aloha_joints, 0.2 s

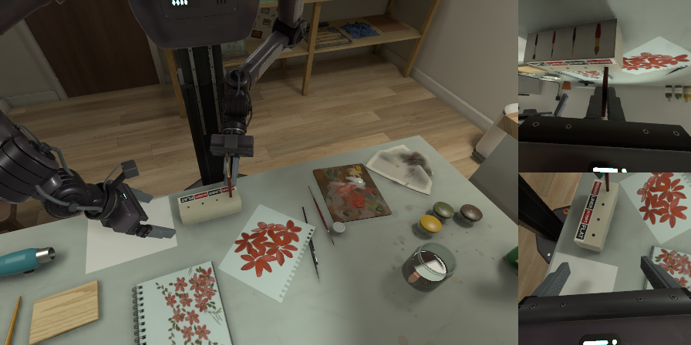R joints 52 57 -74 93 -69 13 8, 396 -189 114, -21 52 -83, 93 37 0, 110. L joints -34 16 -47 114 33 -14 -8, 330 -5 99, 81 -28 -51, 33 94 0, 8. Torso joints 795. Base. Camera 808 -69 658, -64 19 -74, 28 96 1
[-0.594, 0.278, -0.827, 1.990, 0.574, -0.240, -0.142, 0.07, 0.908, 1.002, -1.295, 1.632, -1.199, 0.232, 0.140, 1.00, 0.795, 0.000, 0.000, 0.000]

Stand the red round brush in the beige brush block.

[-0.594, 0.278, -0.827, 1.990, 0.574, -0.241, -0.142, 0.00, 0.908, 1.002, -1.295, 1.632, -1.199, 0.232, 0.140, 1.00, 0.795, 0.000, 0.000, 0.000]
